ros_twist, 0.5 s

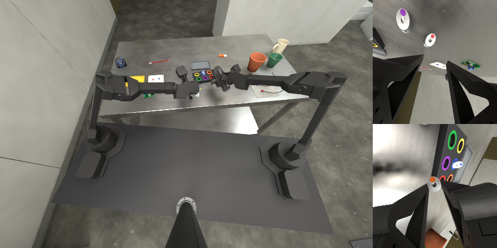R 515 -120 60, 68 26 -68, 43 61 66, 21. L 388 90 78, 57 41 -71, -58 81 1, 40. Camera -142 6 638, 48 4 -88, 9 -100 0

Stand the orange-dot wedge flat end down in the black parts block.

right_twist: {linear: {x: 0.117, y: 0.025, z: 0.007}, angular: {x: 1.15, y: 0.56, z: -0.91}}
right_gripper: {position: 0.011}
left_twist: {linear: {x: 0.000, y: 0.000, z: 0.000}, angular: {x: 0.00, y: 0.00, z: 0.00}}
left_gripper: {position: 0.040}
